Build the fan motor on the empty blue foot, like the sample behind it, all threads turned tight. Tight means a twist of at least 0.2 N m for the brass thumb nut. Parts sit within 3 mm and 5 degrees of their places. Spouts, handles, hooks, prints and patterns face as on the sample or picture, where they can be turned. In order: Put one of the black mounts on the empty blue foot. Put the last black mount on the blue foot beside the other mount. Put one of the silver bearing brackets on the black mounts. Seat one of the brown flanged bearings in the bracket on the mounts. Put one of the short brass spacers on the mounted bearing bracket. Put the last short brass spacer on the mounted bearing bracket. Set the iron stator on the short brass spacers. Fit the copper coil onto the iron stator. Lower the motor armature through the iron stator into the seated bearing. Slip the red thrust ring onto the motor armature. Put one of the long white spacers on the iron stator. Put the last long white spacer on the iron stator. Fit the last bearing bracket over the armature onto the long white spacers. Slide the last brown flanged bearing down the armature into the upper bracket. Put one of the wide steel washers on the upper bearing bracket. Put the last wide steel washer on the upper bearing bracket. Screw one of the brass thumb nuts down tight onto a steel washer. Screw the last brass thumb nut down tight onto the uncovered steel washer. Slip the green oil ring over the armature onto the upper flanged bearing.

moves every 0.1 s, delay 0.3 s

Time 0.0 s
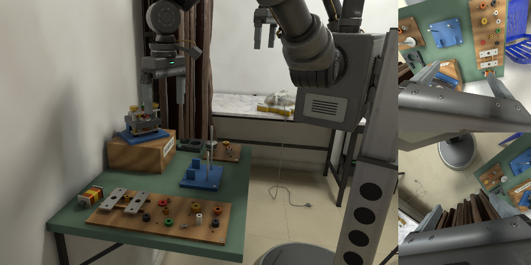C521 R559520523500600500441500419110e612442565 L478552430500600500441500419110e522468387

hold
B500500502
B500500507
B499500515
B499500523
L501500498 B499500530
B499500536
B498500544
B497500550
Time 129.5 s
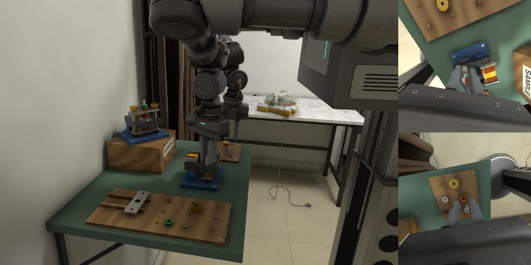C521 R529598491500600500599500486022e509498540 L506591433500600500430500571019e491493382

hold
L500494500
L500486499
L495479496500498500500
L489479492500495500522
L477488482500491500500
L466502473500487500500
L458513466500485500500
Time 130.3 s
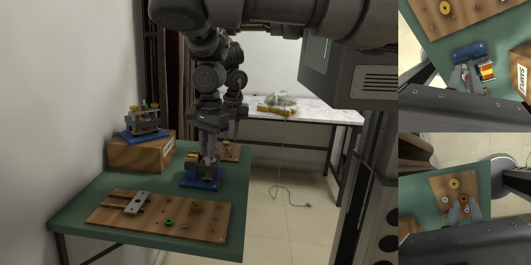C521 R529598491500600500599500486022e509498540 L506587432500600500429500571019e491489381

L455518465500484500500
L456519465500483500500e503512474
L456519466500483500500e503511478
R500500496 L456518466500483501500
R498500491 L456518466500484501500
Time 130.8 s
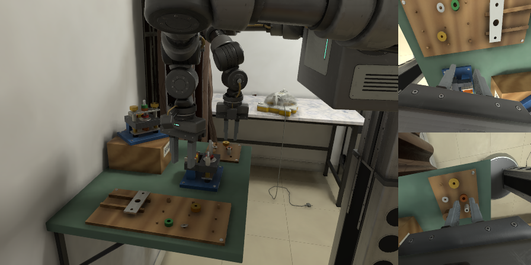C521 R529598491500600500599500486022e509498540 L487589418500600500414500552041e492490366

R497500483 L461517469500485500500
R496500479 L466514473500488500500
R497500482 L476510481500491501500
R498500489 L485506488500494501500
R499499495 L494503496
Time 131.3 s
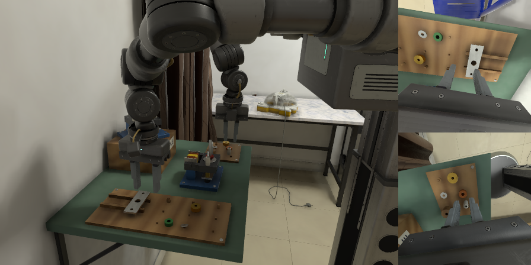C521 R528598488500600500599500486022e508498536 L468597403501600500404500529041e493496357

hold
R500500500
hold
hold
hold
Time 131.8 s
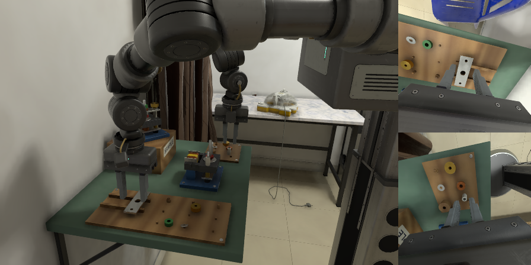C521 R527598482500600500599500486022e506499531 L461600398500600500402500520041e493499356

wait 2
R500504500
R500509500
R500515500
R500517500
R501516500
R500511500
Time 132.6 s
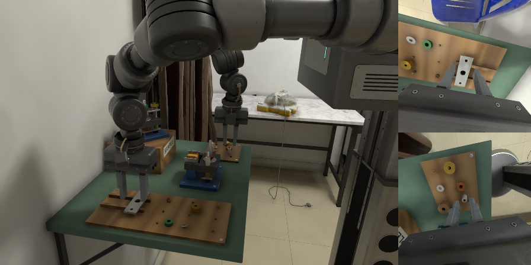C521 R527600482500600500599500486022e506500531 L461600398500600500402500520041e493499356

hold
R500501500
hold
R500500500500500500485
hold
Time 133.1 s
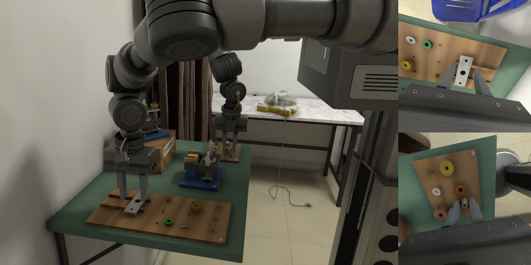C521 R527605482500600500599500486022e507506531 L461600398500600500402500520041e493499356

hold
hold
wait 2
R501492500
R500483499
R495470491e496471492
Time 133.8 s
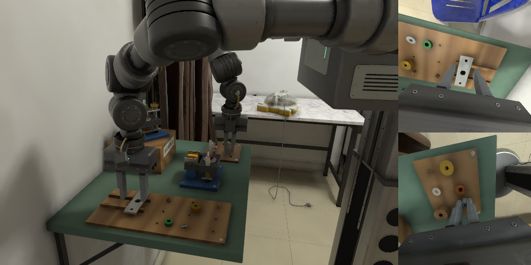C521 R527606482500600500599500486011e507506531 L461600398500600500402500520041e493499356

R490462482e496463484
R484460469e495460474
R479463460e496465468 L500500499
R476467454e497470465
R475469454e499475466
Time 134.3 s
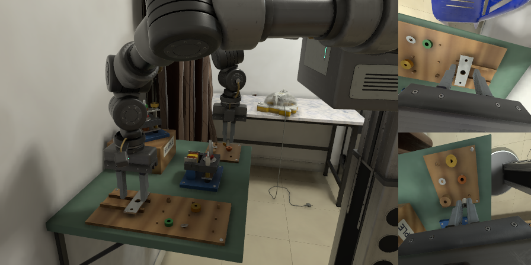C521 R525593478500600500599500486011e506497528 L461600398500600500402500520041e493499356

R477472457e501478466
R481476464e502482472
R486483474e502488480
R491489484e501492489
R496495493
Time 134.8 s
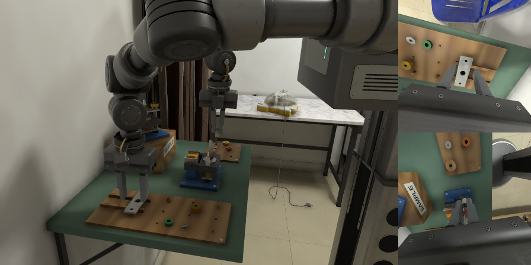C521 R513578456500600500599500486011e505482511 L461600398500600500402500520041e493499356

hold
hold
R500500500
hold
hold
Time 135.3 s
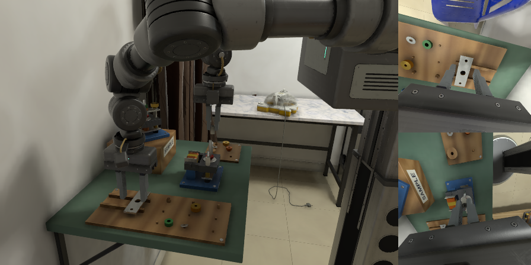C521 R510574451500600500599500486011e505478505 L461600398500600500402500520041e493499356

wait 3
R500507501
R500513501
R501516501
R500513500
R500511500
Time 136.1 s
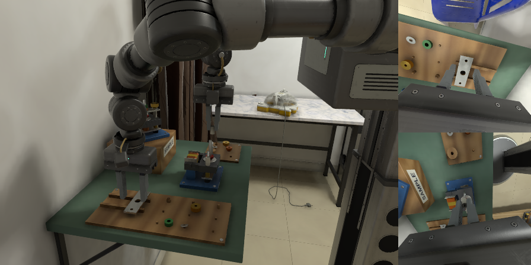C521 R510574450500600500599500486011e505479505 L461600398500600500402500520041e493499356

R500510500
hold
hold
R501500500
hold
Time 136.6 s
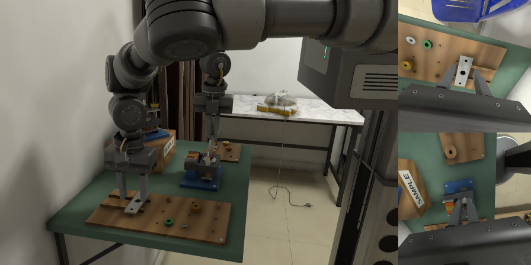C521 R510581451500600500599500486011e504484504 L461600398500600500402500520041e493499356

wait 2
R500505500
R500511500
R500519500
R500522500
R500520500
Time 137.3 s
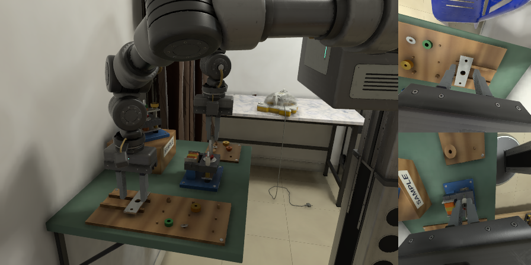C521 R510582451500600500599500486011e504485504 L461600398500600500402500520041e493499356

R500513500
hold
hold
hold
R500500501500500500510
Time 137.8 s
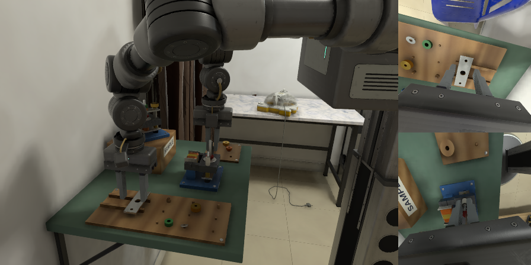C521 R510591451500600500599500486011e504492503 L461600398500600500402500520041e493499356

R500500501500500500508
hold
hold
hold
hold
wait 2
